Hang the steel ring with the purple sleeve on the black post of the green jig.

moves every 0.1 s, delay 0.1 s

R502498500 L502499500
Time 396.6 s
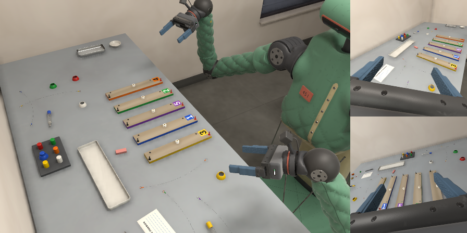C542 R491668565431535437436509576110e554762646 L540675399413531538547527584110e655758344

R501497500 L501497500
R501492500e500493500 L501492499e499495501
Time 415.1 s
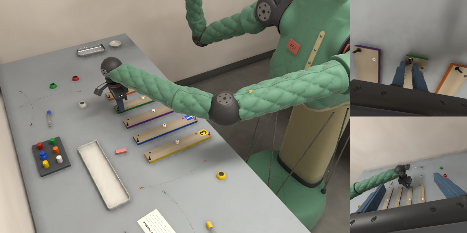C542 R476628588431535437436510576110e539721670 L437731520505600502454500589017e541670448

L502487500500500502506
L504480500501500506500e500499495
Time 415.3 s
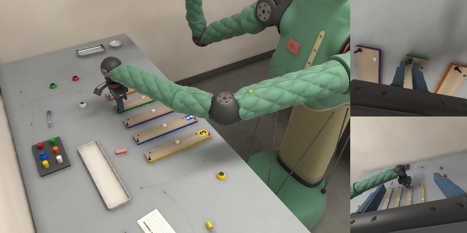C542 R476628588431535437436510576110e539721670 L437730519505600502454500589023e541669448

L505474499502500512517e505498479
L507471497503499519500e511500464
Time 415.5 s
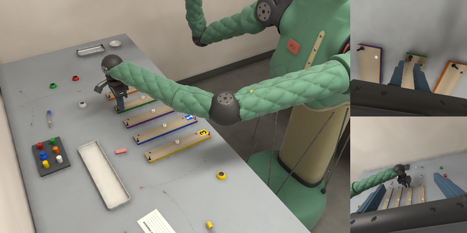C542 R476628588431535437436510576110e539721670 L437726520499600503455497589033e542669442

L510469497503499524518
L513468498504499526500
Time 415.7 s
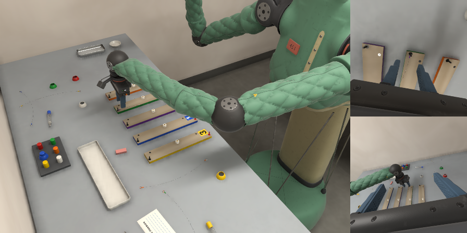C542 R476628588431535437436510576110e538721670 L439720519485599505455489589050e545668432

L515469498504499527517
L517471498504500527500
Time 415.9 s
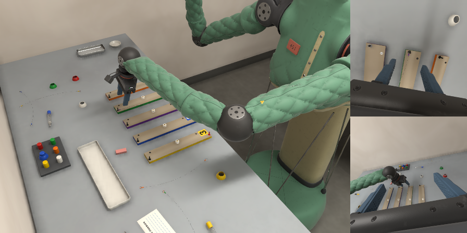C542 R477628588431535437436509576110e539722670 L441714519467594507457478588068e549668422

L519473498503500526517
L520474497504500526500
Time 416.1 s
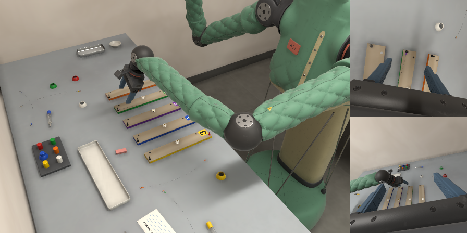C542 R476628588431535437436510576110e539722670 L444708518449586509463468587085e554668413

L519478497504499522518
L514485497502500516500
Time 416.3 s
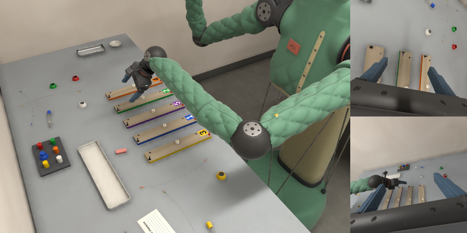C542 R476628588431535437436510576110e539722670 L448703517435575511469460586102e558671407

L508491500501500509500
hold
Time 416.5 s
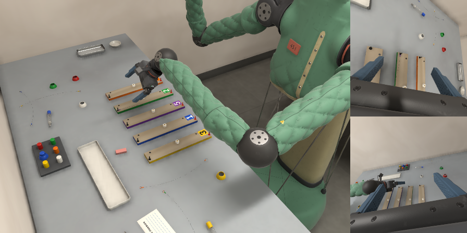C542 R477628588431535437436509576110e539722670 L451701517428568512473456586110e560672405

hold
hold
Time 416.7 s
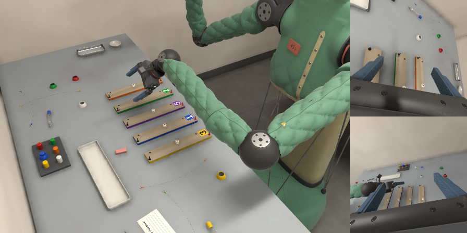C542 R476628588431535437436510576110e539722670 L451700517427567512473455585110e560672405

hold
hold
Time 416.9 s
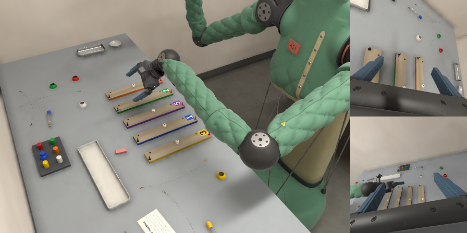C542 R476628588431535437436510576110e539722670 L451700517427567512473455585110e560672405

L502498499
hold
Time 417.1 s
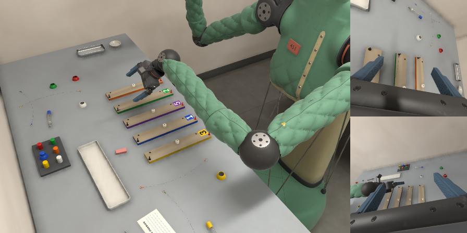C542 R476628588431535437436510576110e539722670 L451700517427567512473455585110e560672405

hold
hold
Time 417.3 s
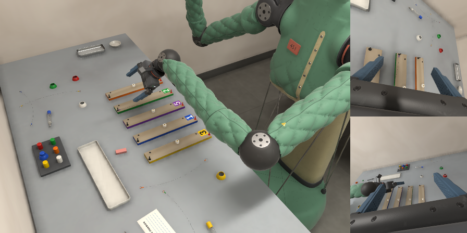C542 R476628588431535437436510576110e539722670 L451700517427567512473455585110e560672405

hold
hold
